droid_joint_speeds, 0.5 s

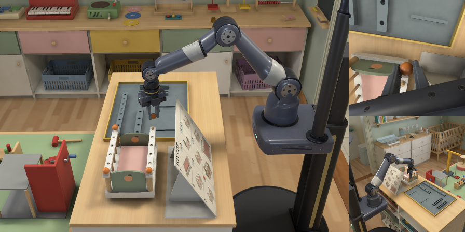R joints -3 51 61 0 68 69, 624 31 169, -1 -1 -100, -91 -41 1, 25. Torso joints 589. Base. Camera 532 1481 1196, 0 -81 -58, -100 1 -2

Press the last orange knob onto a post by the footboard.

[-0.17, 0.05, -0.09, -0.01, 0.04, 0.23, 1.00, 0.000, 0.000, 0.000, 0.000]
